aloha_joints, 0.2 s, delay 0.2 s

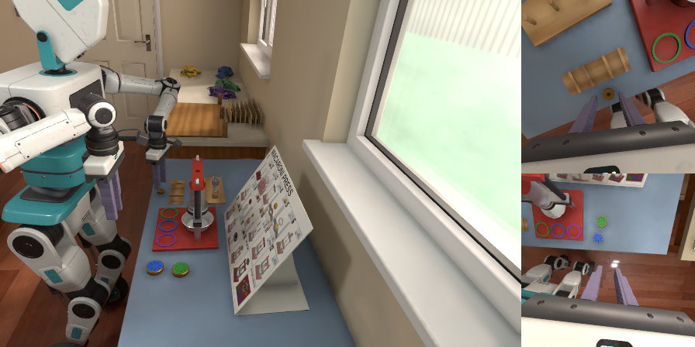R joints 106 79 -85 122 -76 105 41, 343 -347 268, 1 1 -100, 9 -100 -1, 29. L joints 76 42 -99 128 -110 83 82, 311 138 50, -1 0 -100, -11 -99 0, 50. Torso joints 374. Base. Camera 671 -1016 786, 3 87 -49, 100 1 9
[1.321, 0.729, -1.727, 2.234, -1.912, 1.442, 1.437, 0.39, 1.842, 1.374, -1.476, 2.138, -1.327, 1.834, 0.713, 0.22, 0.374, 0.000, 0.000, 0.000]

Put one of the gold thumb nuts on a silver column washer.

[1.314, 0.729, -1.728, 2.237, -1.927, 1.435, 1.450, 0.39, 1.841, 1.379, -1.476, 2.140, -1.326, 1.844, 0.712, 0.22, 0.374, 0.000, 0.000, 0.000]
